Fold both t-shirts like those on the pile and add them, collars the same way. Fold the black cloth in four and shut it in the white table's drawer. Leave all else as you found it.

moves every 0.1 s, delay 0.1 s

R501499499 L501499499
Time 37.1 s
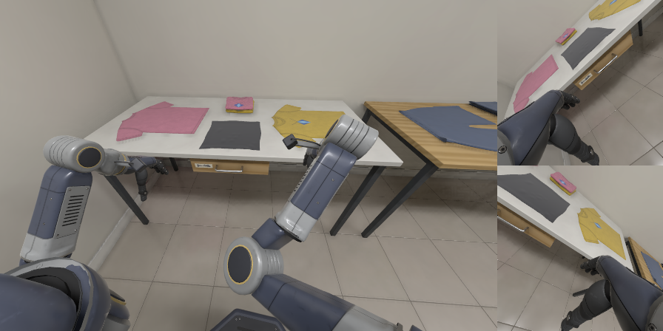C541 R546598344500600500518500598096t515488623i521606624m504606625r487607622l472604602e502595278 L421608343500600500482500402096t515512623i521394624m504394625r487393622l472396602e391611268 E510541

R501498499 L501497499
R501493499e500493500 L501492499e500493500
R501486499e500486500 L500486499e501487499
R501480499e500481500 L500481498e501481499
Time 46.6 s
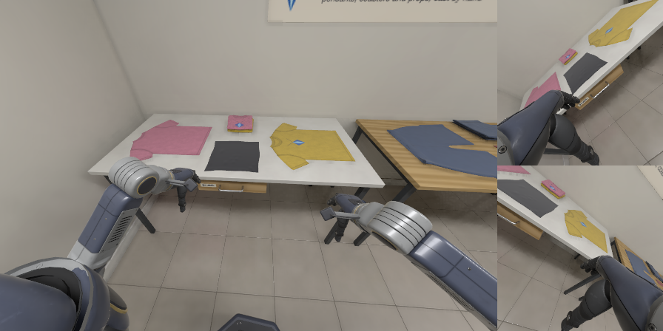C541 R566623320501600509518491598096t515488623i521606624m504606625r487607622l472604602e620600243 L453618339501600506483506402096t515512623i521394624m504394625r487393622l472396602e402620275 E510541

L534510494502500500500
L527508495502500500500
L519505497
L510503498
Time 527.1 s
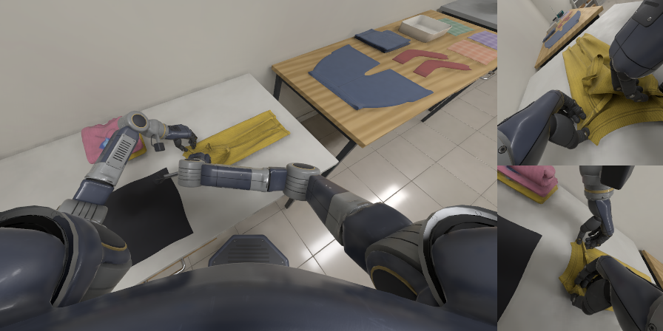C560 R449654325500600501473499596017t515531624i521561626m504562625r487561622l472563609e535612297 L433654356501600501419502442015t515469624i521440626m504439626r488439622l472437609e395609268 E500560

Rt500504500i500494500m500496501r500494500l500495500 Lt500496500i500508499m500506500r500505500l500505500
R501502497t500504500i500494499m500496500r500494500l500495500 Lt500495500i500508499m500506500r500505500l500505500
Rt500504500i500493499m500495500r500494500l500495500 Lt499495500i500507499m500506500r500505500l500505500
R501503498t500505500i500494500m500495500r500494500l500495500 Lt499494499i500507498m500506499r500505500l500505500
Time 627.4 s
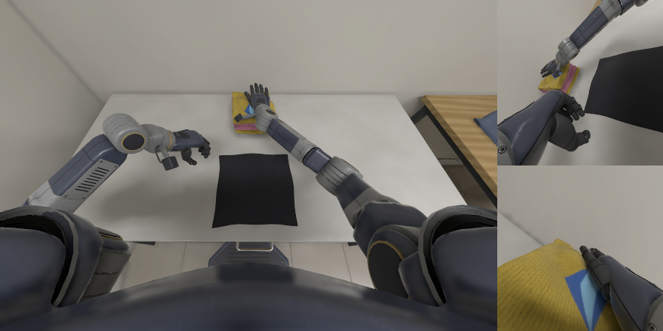C560 R506645408495586551491449585029t555604574i527643597m504653602r482645598l460623585e562610299 L456625324501600500429500429028t515475624i521432625m504432625r488431622l472429609e381595256 E500560

R501505501
R501504500e498497504
R500504500499500500500
R501504501
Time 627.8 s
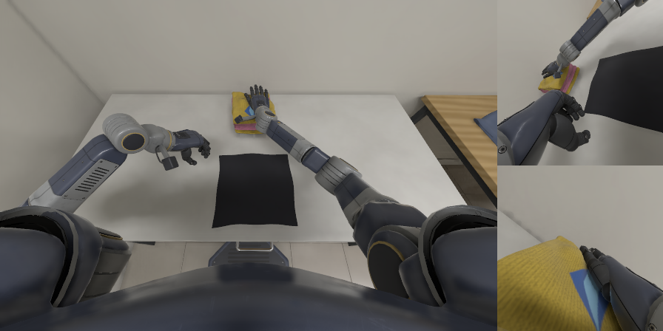C560 R506648409495586551491449586029t555604574i527643597m504653602r482645598l460623585e561610300 L456625324501600500429500429028t515475624i521432625m504432625r488431622l472429609e381595256 E500560

R500505500
R501505500
R501505501
R501505501t500499501
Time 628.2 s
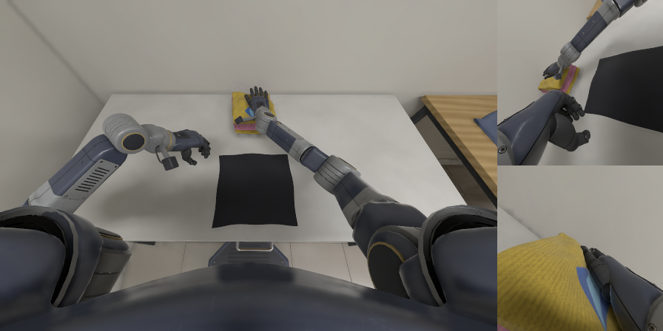C560 R506650410495586550491449586029t555604574i527643597m504653602r482645598l460623585e560610300 L456625324501600500429500429028t515475624i521432625m504432625r488431622l472429609e381595256 E500560

R501504501
R501505500
R500505500t501500500
R501506501
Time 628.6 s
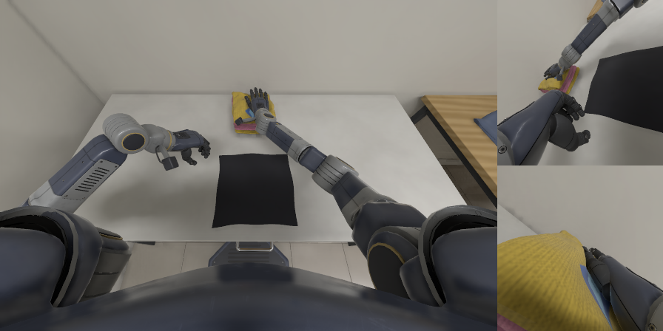C560 R505652410495586550491449586030t555604575i527643597m504653602r482645598l460623585e559610300 L456625324501600500429500429028t515475624i521432625m504432625r488431622l472429609e381595256 E500560

R501506501t501500500
R501506501
R501506501499500500500t502499500
R501506501
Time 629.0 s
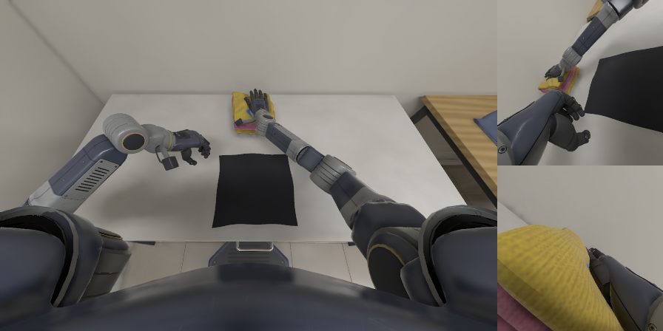C560 R505654411495586550491449586030t556604575i527643597m504653602r482645598l460623585e558610301 L456625324501600500429500429028t515475624i521432625m504432625r488431622l472429609e381595257 E500560

R502505500t501500500
R501499499
R501499499t499500500
hold
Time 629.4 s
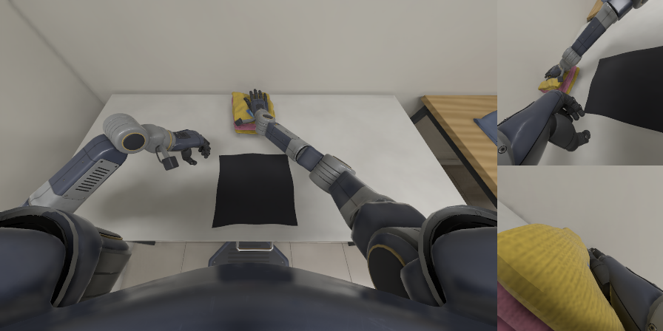C560 R505654411494587550491450586030t557603574i527643597m504653602r482645598l460623585e557609301 L456625324501600500429500429028t515475624i521432625m504432625r488431622l472429609e381595257 E500560

Rt497501500
Rt494502500
Rt498501500
Rt502499500
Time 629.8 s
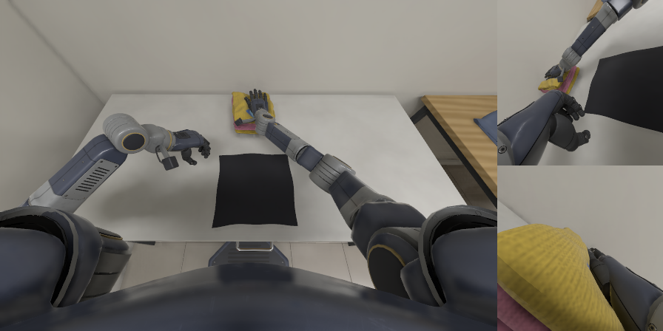C560 R505654411495587550491450586028t553605574i527643597m504653602r482645598l460623585e557609301 L456625324501600500429500429028t515475624i521432625m504432625r488431622l472429609e381595257 E500560

Rt504498500
Rt504498500
hold
hold
Rt502499501
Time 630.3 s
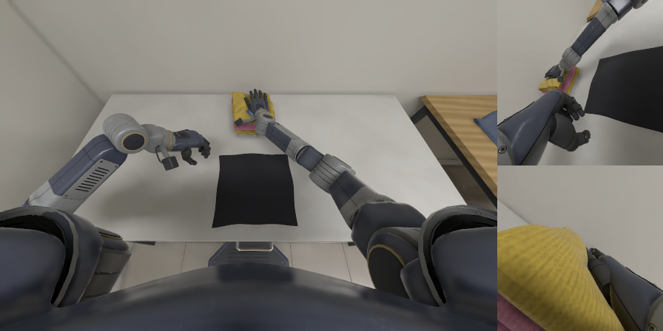C560 R505655411495587550491450586030t556603575i527643597m504653602r482645598l460623585e557609301 L456625324501600500429500429028t515475624i521432625m504432625r488431622l472429609e381595257 E500560

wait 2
Rt501500500
R502499499r500500499
R502491498
R502484498t499500500
R501480499r500501500
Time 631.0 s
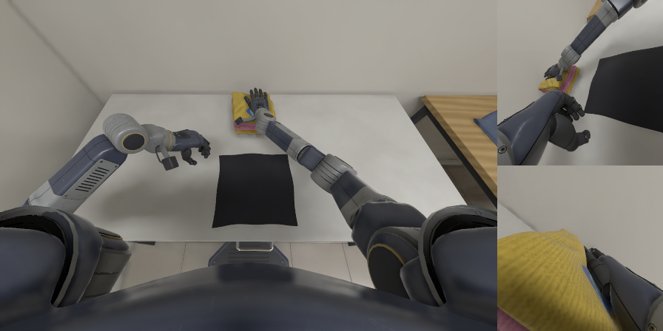C560 R505652411495587550491450586030t557603574i527643597m504653602r482645597l460623585e558609301 L456625324501600500429500429028t515475624i521432625m504432625r488431622l472429609e381595256 E500560

R501478499r500500501
R501478498
R501478499
R501478499
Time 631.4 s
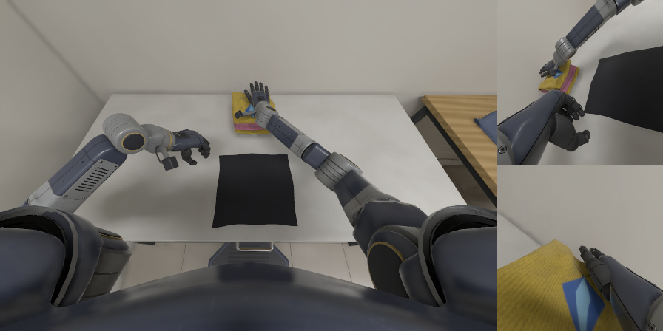C560 R506643411495587550491450586030t556604574i527643597m504653602r482645598l460623585e561608301 L456625324501600500429500429028t515475624i521432625m504432625r488431622l472429609e381595256 E500560

R501477496
R503476487497497499500e516493502
R505475478494494499500
R506474474492493499500
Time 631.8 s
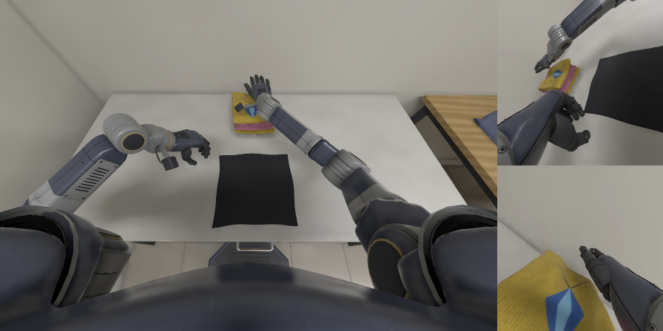C560 R506633407494588547488453587030t556603574i527643597m504653602r482645598l460623585e565606302 L456625324501600500429500429028t515475624i521432625m504432625r488431622l472429609e381595256 E500560

R505475473492493498500
R504475473492493498500
R503476473492493498500
R501480474492491498500
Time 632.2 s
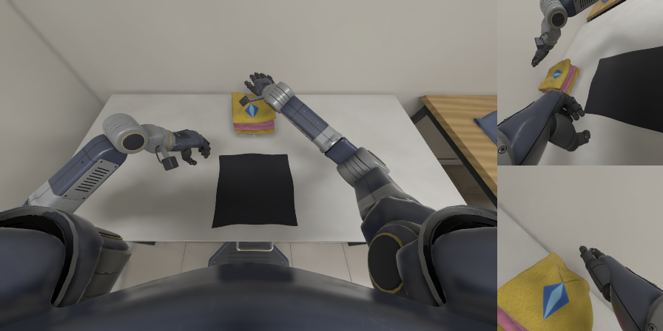C560 R508622395492593536478463590030t556603574i527643597m504653602r482645598l460623585e575603301 L456625324501600500429500429028t515475624i521432625m504432625r488431622l472429609e381595256 E500560

R498484474492490498500e513486503
R497486474492490497500
R497486474492490497500
R496486474492491498500
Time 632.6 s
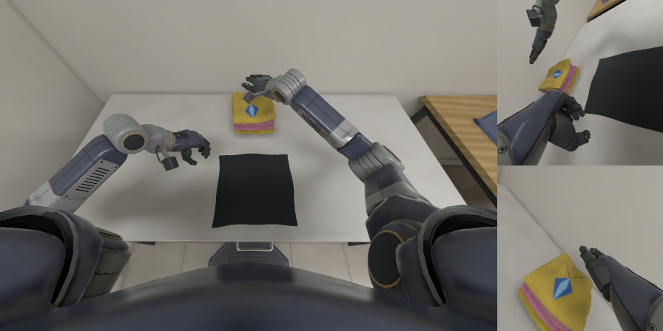C560 R507616384492597524463475589030t556603574i527643597m504653602r482645598l460623585e580598302 L456625324501600500429500429028t515475624i521432625m504432625r488431622l472429609e381595256 E500560

R497487477494492498500
R498492487497495499500
R500497496
R501500499499500500500
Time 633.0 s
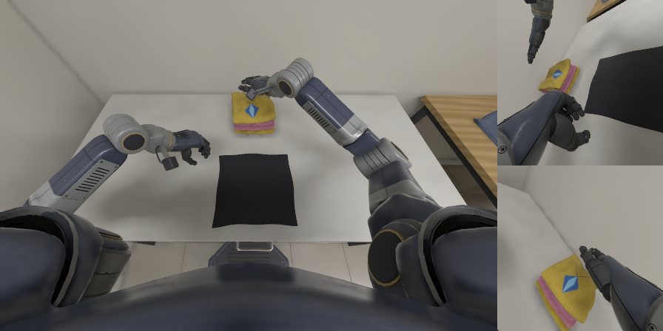C560 R506612376492598516454482587030t556603574i527643597m504653602r482645598l460623585e583595303 L456625324501600500429500429028t515475624i521432625m504432625r488431622l472429609e381595256 E500560

hold
hold
Ri500500501
Rt514489507i499494507m500496504r500499501
Rt523462524i497486514m500485512r501493507l501498503
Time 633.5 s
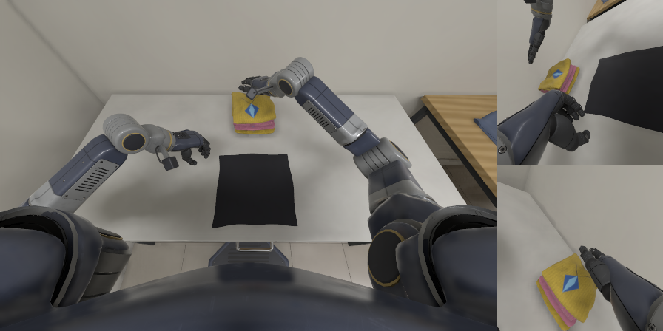C560 R506612376492598516454482587030t556603574i527644597m504653602r482645598l460623585e582595303 L456625324501600500429500429028t515475624i521432625m504432625r488431622l472429609e381595256 E500560

Rt509432541i495470523m500470519r503484514l504496506
Rt470413544i496470520m500466516r504475518l508489511
Rt441420526m500474510r504472516l510484514
Rt453450509i499489505m500482505r502480509
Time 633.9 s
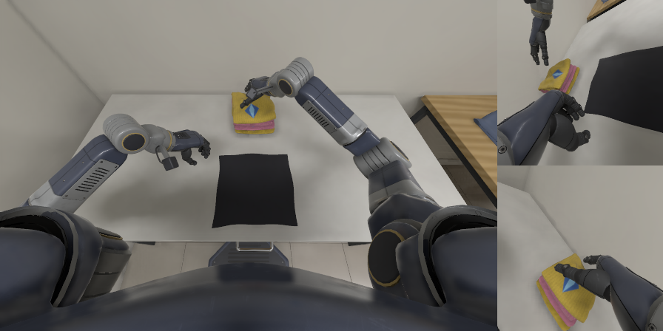C560 R506612376492598516454482587066t568540615i522617619m504624621r485629612l464618591e582595303 L456625324501600500429500429028t515475624i521432625m504432625r488431622l472429609e381595256 E500560

Rt472475497r501488504l504492506
Rt489491498m500495501
B498500500
B489498500
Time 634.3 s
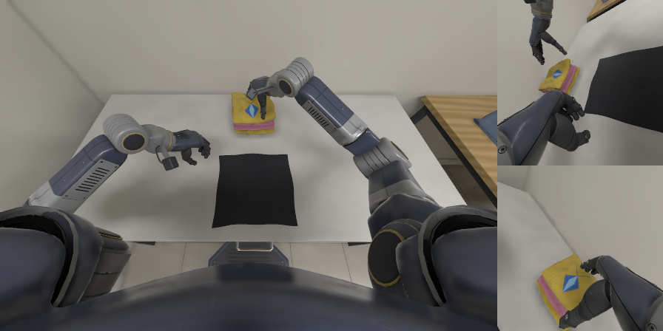C560 R506612376492598516454482587096t518489623i521606624m504607626r487607621l471605602e582595303 L456625324501600500429500429028t515475624i521432625m504432625r488431622l472429609e381595256 E500560

Rt499500500 B475495499
B461492499
B451491499
B447490499
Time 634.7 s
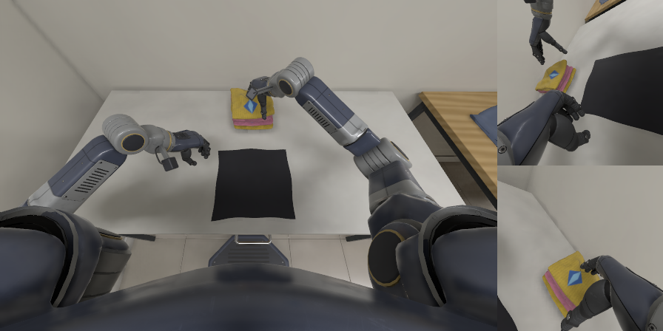C560 R506612374492599515454483587096t515488623i521606624m504606626r487607621l472604602e583595301 L457625322501600499429500429028t515475624i521432625m504432625r488431622l472429609e382595254 E500560

B449490499
B456491499
B467494499
B482497500
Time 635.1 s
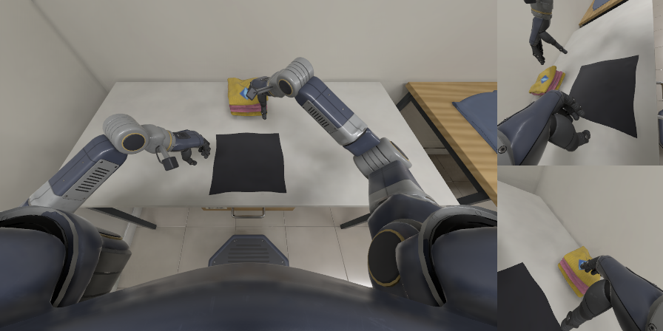C560 R506612377492598516454482587096t515488623i521606624m504606626r487607621l472604602e582595303 L456625325501600500429500429028t515475624i521432625m504432625r488431622l472429609e381595257 E500560

hold
hold
hold
hold
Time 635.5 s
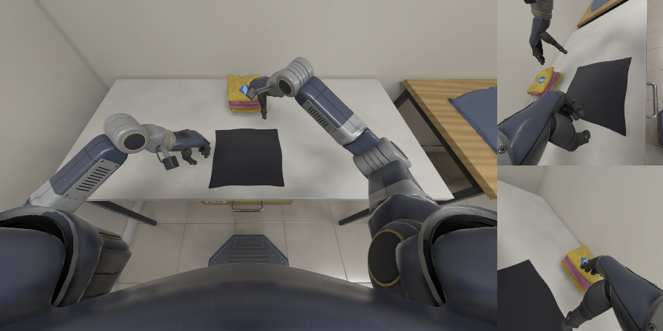C560 R506612376492598516454482587096t515488623i521606624m504606626r487607621l472604602e582595303 L456625324501600500429500429028t515475624i521432625m504432625r488431622l472429609e381595257 E500560

hold
hold
hold
hold
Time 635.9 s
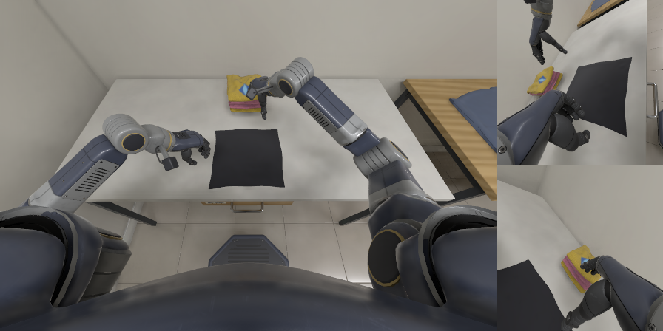C560 R506612376492598516454482587096t515488623i521606624m504606626r487607621l472604602e582595303 L456625324501600500429500429028t515475624i521432625m504432625r488431622l472429609e381595257 E500560

R492506500499497499500t500504501i500496501m500496500r500495500l500497502 L502504498500501500500
R484511499499494499500t500512501i500488501m500488499r500487500l500491505 L504507495500503500500
R480513498499493499500i500487501m500489500r500487500 L504508493500503500500
R481514499499493499500t500513500i500489500m500488500r500487500l501491504 L504508494500503500500
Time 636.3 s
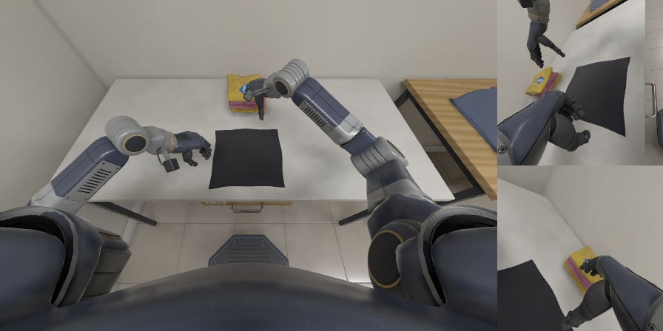C560 R502615376492599514450484585093t515493624i521600626m504601625r487601621l472601604e580595304 L457627323501600500428500431028t515475624i521432625m504432625r488431622l472429609e382596256 E500560

R481514499499493499500t500512500i500489500m500488500r500487500l501490503 L505508494500503500500
R481514499498492499500t500513500i500489500m500488500r500487500l500490502 L505509495500503500500
R481513499499492498500t500514500i500489500m500488500r500488500l500488501 L505508495501503500500
R481513499499493499500t500512500i500489500m500488500r500488500l500488500 L505508494501503500500
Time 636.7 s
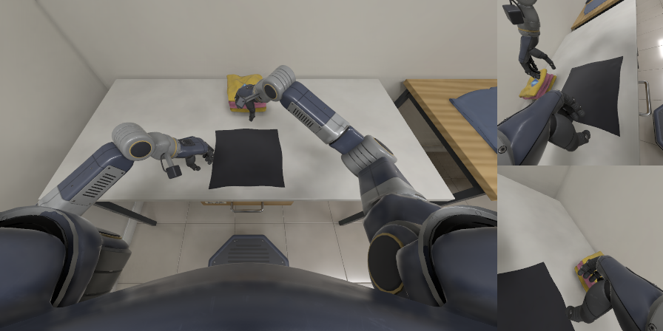C560 R494621376493599511441487579061t515509624i521584626m504585625r487583621l473587609e575596306 L459631321501600499425500434028t515475624i521432625m504432625r488431622l472429609e382598254 E500560

R481513499499493499500t500510500i500488500m500488500r500489500l500488500 L504508494500503500500
R481513499499493499500t500508500i500494500m500495500r500495500l500496500e486496506 L504508494500503501500
R481513500499493499500t500502500i500495500m500495500r500497500l500495500 L505508495500503501500
R482514500499493499500t500503500m500496500l500497500 L505508494500503500500
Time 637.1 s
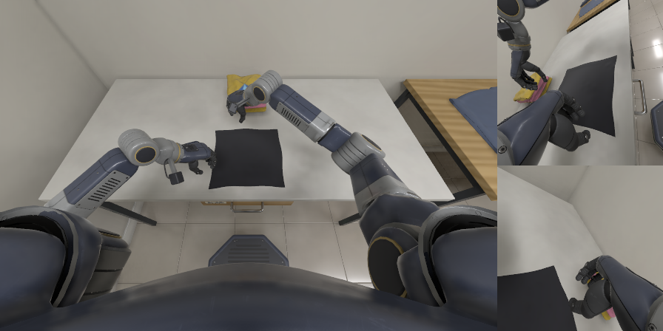C560 R485627376494599508432490573034t515522624i521571626m504572625r487570621l472574609e569595308 L461635319500600500422500438028t515475624i521432625m504432625r488431622l472429609e383600253 E500560

R482514499498493499500i500496499m500498499 L505509494500503500500
R481513499498493499500t501511498i500493498m500497499 L505509494500503500500
R481513499499493499500t500501500i500501500m500499500 L504508495500503500500
R481513499499493499500i500502501m500500501 L504508495500503500500
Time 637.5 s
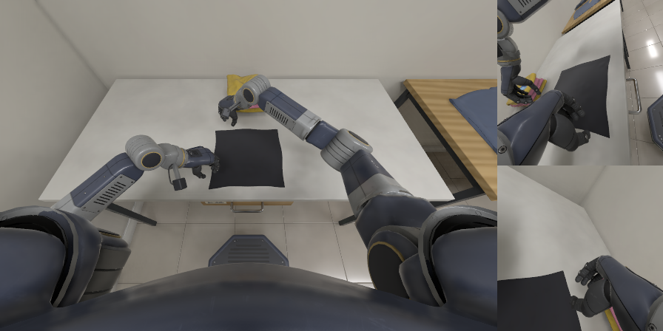C560 R476634376495600504424494565026t515526624i521566625m504569625r487569621l472571609e561594310 L463639317500600500419500441028t515475624i521432625m504432625r488431622l472429609e384602252 E500560

R481513499499493499500 L505508495500502500500
R483513499499493499500i500501500 L505508494500502500500
R489512499499495499500 L503508496500502500500
R495512499 L502509497
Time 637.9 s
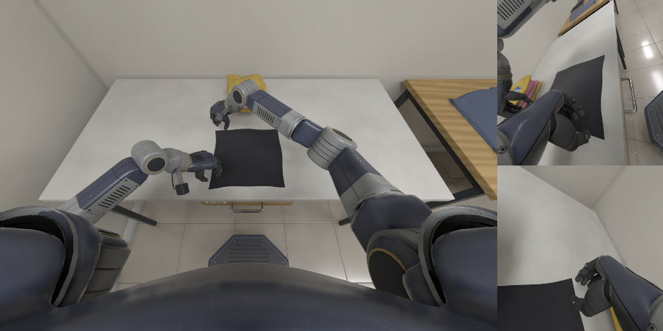C560 R468640375497600502417497556028t515526624i521568626m504569626r487569621l472571609e551593311 L464643315500600499417500444028t515475624i521432625m504432625r488431622l472429609e385603251 E500560

R498512499500499499500 L502509498501501500500
R498513499499498499500 L503509498
R498512499499499499500 L502508498500501500500
R498511499500499499500 L501508498
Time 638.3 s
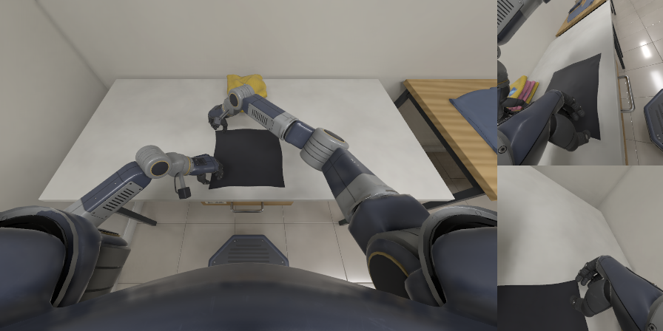C560 R466646376499600500415499553028t515525624i521568625m504569626r487569621l472571609e547594311 L465647314500600500416500446028t515475624i521432625m504432625r488431622l472429609e386604249 E500560

R499507499 L501505498
hold
R501499499500500500500
hold
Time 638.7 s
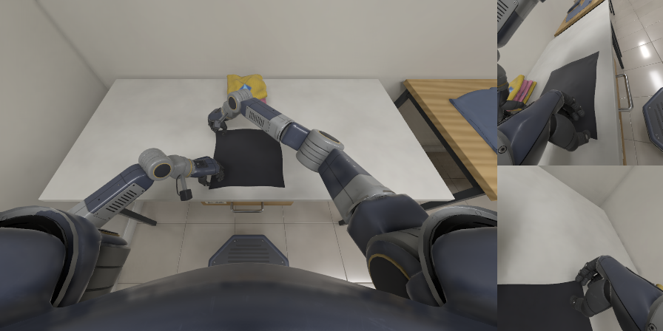C560 R465650376500600500415500553028t515525624i521568625m504569626r487569621l472571609e545595310 L465649314500600500416500446028t515475624i521432625m504432625r488431622l472429609e386605248 E500560

hold
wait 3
L502499500
hold
L501500499
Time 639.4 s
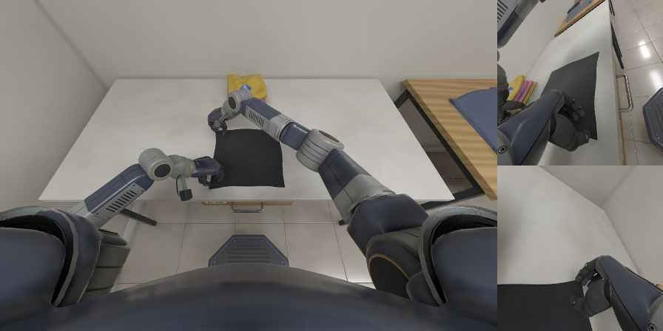C560 R465649376500600500415500553028t515525624i521568625m504569626r487569621l472571609e545595310 L465649314500600500416500446028t515475624i521432625m504432625r488431622l472429609e386605249 E500560

hold
hold
R502502499 L502502499
R502505499 L502505499
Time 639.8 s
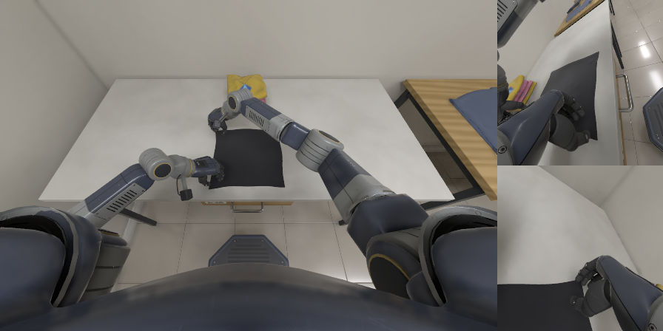C560 R465649376500600500415500553028t515525624i521568625m504569626r487569621l472571609e545595310 L465649314500600500416500446028t515475624i521432625m504432625r488431622l472429609e386605249 E500560

R502506499 L502507499
R502506499 L502507499
R502506499 L502506499
R502505499 L502506499
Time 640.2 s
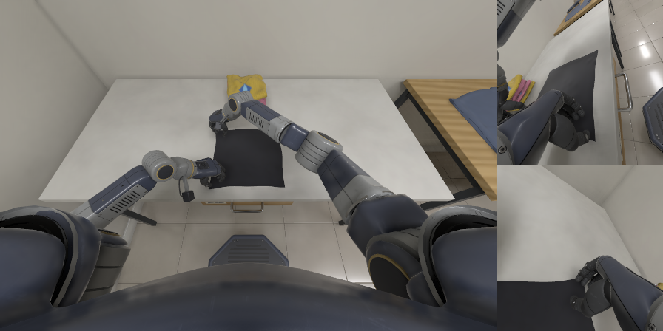C560 R466652376500600500415500553028t515525624i521568625m504569626r487569621l472571609e544596310 L466652314500600500416500446028t515475624i521432625m504432625r488431622l472429609e387606248 E500560

R502503500
hold
hold
hold
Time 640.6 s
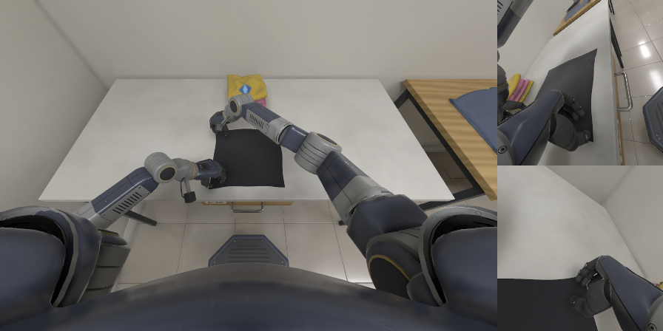C560 R466654376500600500415500553028t515525624i521568625m504569626r487569621l472571609e544596309 L466654314500600500416500446028t515475624i521432625m504432625r488431622l472429609e387607248 E500560

R501499498 L501500499
R501501498 L501502499
R501502499 L501503499
R501503499 L500503499
R501503499
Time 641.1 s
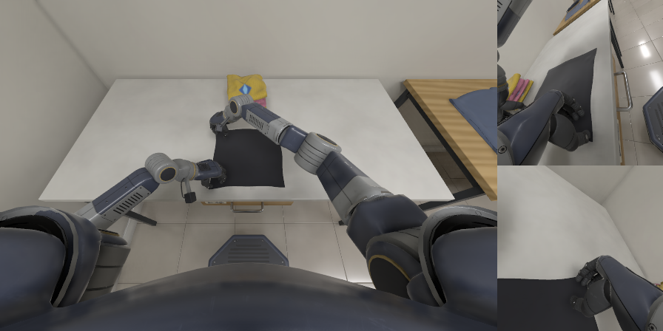C560 R466655376500600500415500553028t515525624i521568625m504568625r487569621l472571609e544596309 L466655314500600500416500446028t515475624i521432625m504432625r488431622l472429609e388607248 E500560

R501504499 L501503499
Rm499500500
R502505499
L500502499
Rm500501500 Li500499501
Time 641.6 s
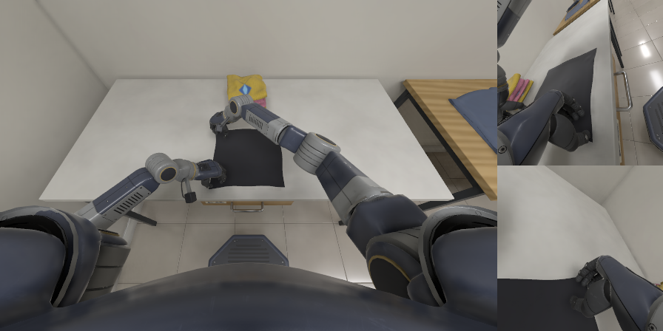C560 R466655377500600500415499553028t515525624i521568625m504568625r487569621l472571609e543596310 L466655314500600500416500446027t514474624i521432625m504432625r488431622l472429609e388607249 E500560

Lt501501500
hold
Li501499500
Rt500505500i500496500m500496500r500496500l500495500 L501503500t501496500i500506500m500505500r500505500l500505500
R503504498 L502503500
R504504497i500495500m500496500r500495500l500495500 L502503500t500496500m500505500r500506500l500505500
R504504497t500505500i500495500m500496500r500496500l500495500 L502503500t500496500i500507499m500505500r500506500l500505500
